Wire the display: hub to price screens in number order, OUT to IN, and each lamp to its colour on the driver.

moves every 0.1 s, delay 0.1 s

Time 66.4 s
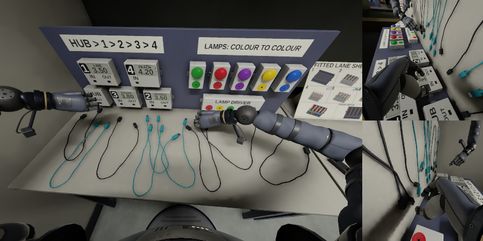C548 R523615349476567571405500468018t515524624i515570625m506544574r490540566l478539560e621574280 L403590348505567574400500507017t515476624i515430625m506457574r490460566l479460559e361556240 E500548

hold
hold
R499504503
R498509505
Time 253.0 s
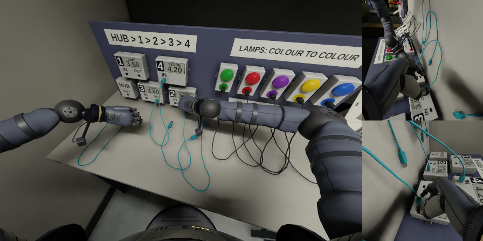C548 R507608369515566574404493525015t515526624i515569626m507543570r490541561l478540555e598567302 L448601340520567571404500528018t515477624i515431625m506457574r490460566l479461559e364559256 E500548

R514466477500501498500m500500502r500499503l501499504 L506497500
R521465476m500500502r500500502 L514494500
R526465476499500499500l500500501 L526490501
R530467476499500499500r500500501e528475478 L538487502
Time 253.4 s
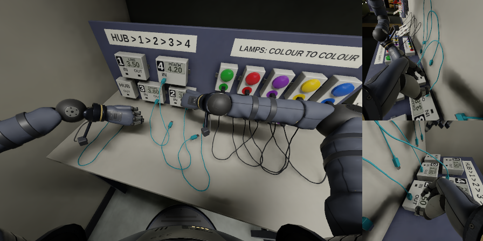C548 R512595359517566573404495526017t515524624i515570626m506543573r490540565l479539559e605559299 L450600340520567571404500527018t515477624i515431625m506457574r490460566l479461559e365559258 E500548

R531468476499500498500 L546484503
R532471475 L550483503
R532473474499500499500 L551486503501501499500
R533474473499500499500 L552492503
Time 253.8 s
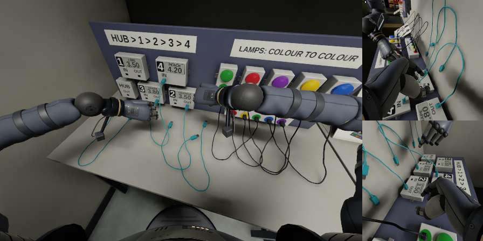C548 R525581348518566573403497526017t515524624i515570626m506543574r490540566l478539560e617550288 L469594342520567571404500528018t515477624i515431625m506457574r490460566l479461559e371559272 E500548

R532475474500500498500 L544509502e526505535
R531477475 L531530501500501500500
R525480480499500499500 L513543502
R517485486 L498547502
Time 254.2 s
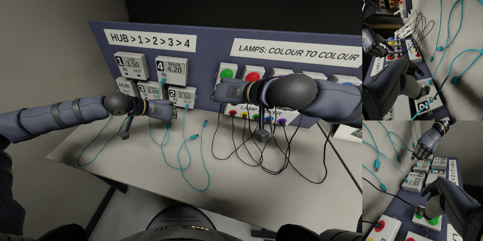C548 R539570337519566573403499526017t515524624i515570626m506543574r490540566l478539560e628546271 L487598343522567571404500529018t515477624i515431625m506457574r490460566l479461559e381561287 E500548

R509492492 L488538503
R504497497 L483524505
L487511504
L494505502
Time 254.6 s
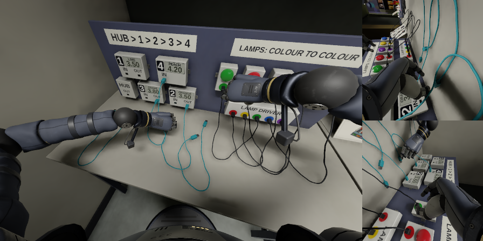C548 R544566333519567572403500525017t515524624i515570626m506543574r490540566l478539560e632545264 L484613344522567571404500529018t515477624i515431625m506457574r490460566l479461559e381568285 E500548

L499501500
hold
hold
hold
L501504503
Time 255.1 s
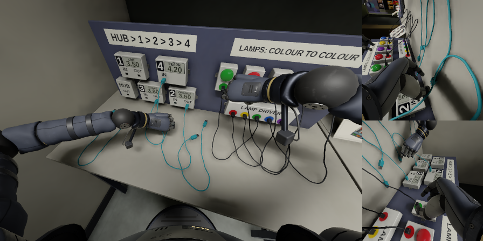C548 R544566333519567572403500526017t515524624i515570626m506543574r490540566l478539560e631545264 L483615345522567571404500529018t515477624i515431625m506457574r490460566l479461559e380568284 E500548

L502508506
L502512506
L502514506t500497500i500504500
L502513504t500496500i500505500
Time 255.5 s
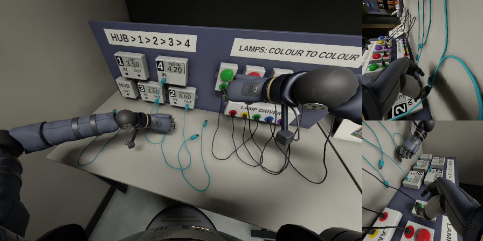C548 R544566333519567572403500526017t515524624i515570626m506543574r490540566l478539560e631545264 L483618347522567571404500529018t515477624i515431625m506457574r490460566l479461559e381569285 E500548

L501512501i500505500
L500507500t500497500i500505500
Lt500497500i501505500
L500500500t500497500i501505500
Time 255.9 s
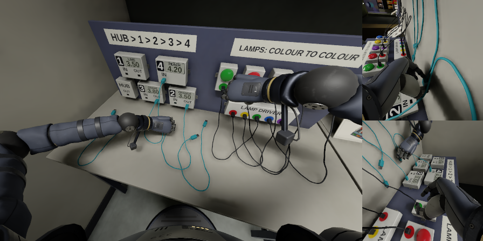C548 R544566333519567572403500526017t515524624i515570626m506543574r490540566l478539560e631545264 L484622348522567571404500529011t515472624i515437626m506457574r490460566l479461559e382572286 E500548

Lt500497500i501505500
Lt500497500i500505500
Lt500499500i500502499
L500498499t501492498i501509497m500500499r500500499
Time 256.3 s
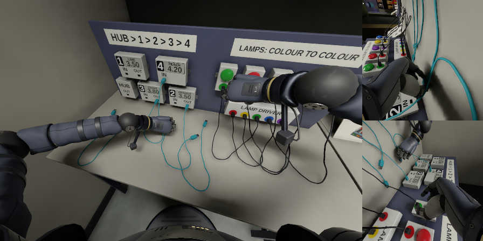C548 R544566333519567572403500526017t515524624i515570626m506543574r490540566l478539560e631545264 L484622348522567571404500529007t515470624i516441626m506457574r490460566l479461559e382572286 E500548

L499491496t501485496i502515495m500500497r500500497l501499498
L498481493t502481494i503518493
L496469487m500500497r500500497l501499497
L494459484m500500497r500500497
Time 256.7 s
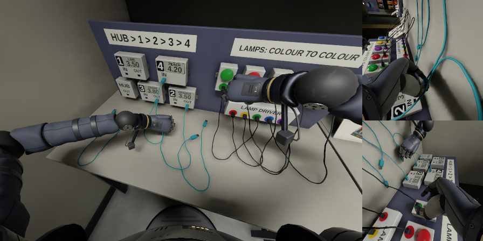C548 R544566333519567572403500526017t515524624i515570626m506543574r490540566l478539560e631545264 L483617345522567571404500529004t515469624i516443625m507456571r490460563l479460557e381570285 E500548

L492453482m500500497l500500498
L488452483500499500500m500500497r500500497l500500498
L477458490
L465466499m500500497r500499497l500499498
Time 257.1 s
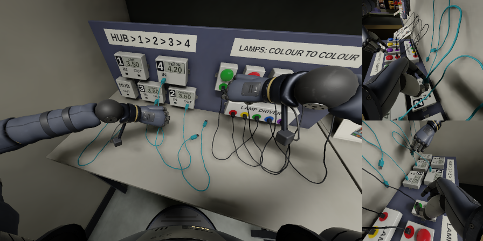C548 R544566333519567572403500526017t515524624i515570626m506543574r490540566l478539560e631545264 L478597338521566572404500529004t515469624i516443625m507456568r490460560l479460555e375562280 E500548

L455479508
L451491516499499500500m500500497r500499498l500499498e485493471
L453502524
R500500500 L459510530500499500500
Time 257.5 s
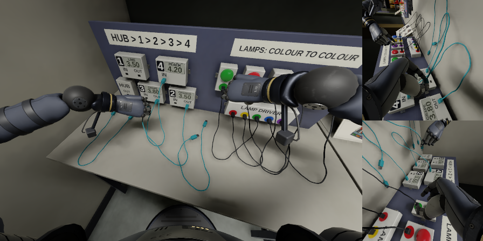C548 R544566333519567572403500526017t515524624i515570626m506543574r490540566l478539560e632546264 L459590343521567572404500528005t515469624i516443625m507456565r490459557l478459552e368557267 E500548

L467519536m500499498r499499499l500499499
L475524540
L484529542
L491530543500499500500r500498499e515513526
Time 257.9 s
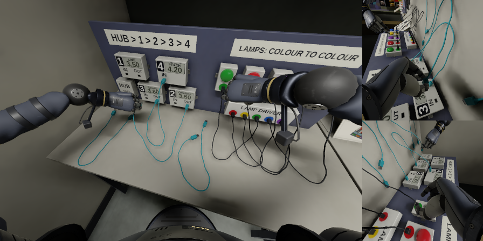C548 R544566333519567572403500526017t515524624i515570626m506543574r490540566l478539560e632545264 L446598359521567572404500527005t515469624i516443625m507455563r490458556l478458551e368561267 E500548

L495528542
L497524541501499501500
L500516533
L502508524
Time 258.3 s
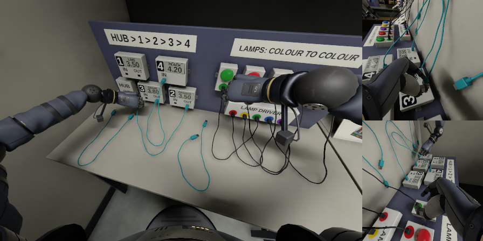C548 R544566333519567572403500526017t515524624i515570626m506543574r490540566l478539560e631545264 L444610376520567572404500526005t515469624i516443625m507455562r490457556l478458551e376567279 E500548

L502501513
hold
hold
hold
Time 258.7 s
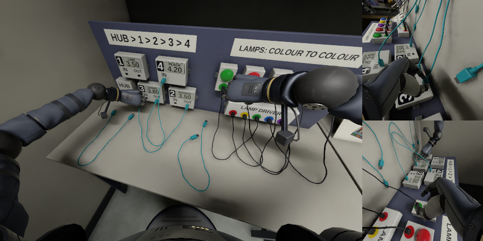C548 R544566333519567572403500526017t515524624i515570626m506543574r490540566l478539560e631545264 L444611381519567572403500526005t515469624i516443625m507455562r490457556l478458551e380569284 E500548

hold
L500500502
L501500503499500499500
L502500504
L502500505
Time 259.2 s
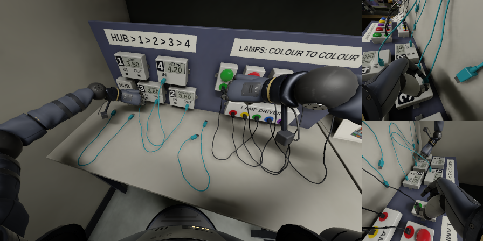C548 R544566333519567572403500526017t515524624i515570626m506543574r490540566l478539560e631545264 L444611382520567572403500526005t515469624i516443625m507455562r490457556l478458551e381569285 E500548

L501500506
L501499505
L500499505
L500500505
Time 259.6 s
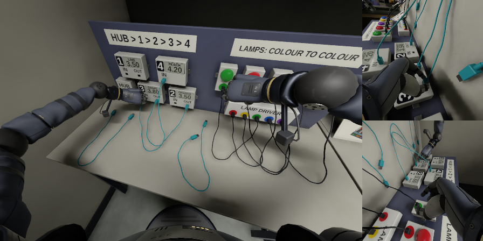C548 R544566333519567572403500526017t515524624i515570626m506543574r490540566l478539560e631545264 L445611384520567571403501526005t515469624i516443625m507455562r490457556l478458551e382570287 E500548

L500500504
hold
hold
hold
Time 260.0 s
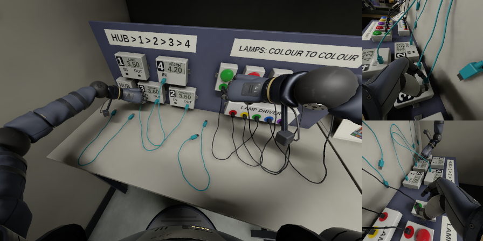C548 R544566333519567572403500526017t515524624i515570626m506543574r490540566l478539560e631545265 L445611385520567571404501526005t516469624i516443625m507455562r490457556l478458551e383570288 E500548

L499500503500499497500t502474490i505526488m500500501r500501501
L499500504500499495500t503465484i507534481
L499501506500500496500t503464483i507535480
L500501508t504464483r500499499
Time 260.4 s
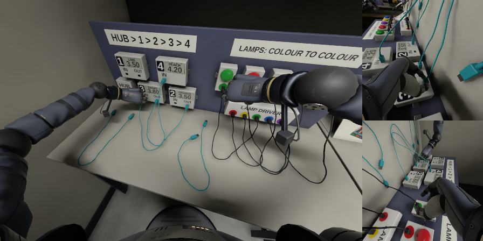C548 R544566333519567572403500526017t515524624i515570626m506543574r490540566l478539560e631545265 L445611385523567571404505526004t515468624i516443625m507455563r490458557l478458551e383571287 E500548

L500500510e505497506
L501500509
L501500511
L500501513
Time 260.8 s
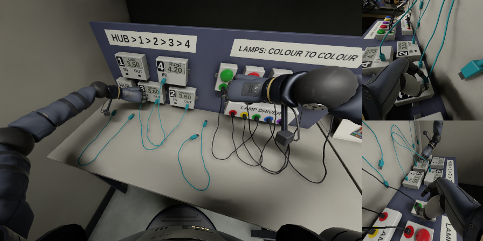C548 R544566333519566572403500526017t515524624i515570626m506543574r490540566l478539560e632545265 L445611387524567571404506527004t515468624i517443625m507455563r490457556l478458551e384571289 E500548

L500501515
L500501517
L500502518
L498503518
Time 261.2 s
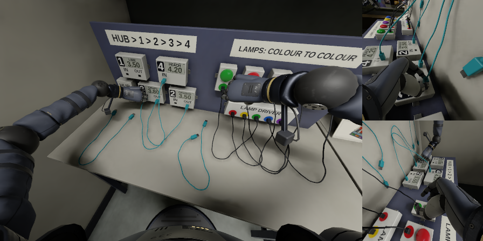C548 R544566333519566572403500526017t515524624i515570626m506543574r490540566l478539560e631546266 L446611389524567570404506527003t517466623i517441626m507455563r490457556l478458551e386571291 E500548

R500502504 L498502520
L498503521501498500500
L498503521
hold
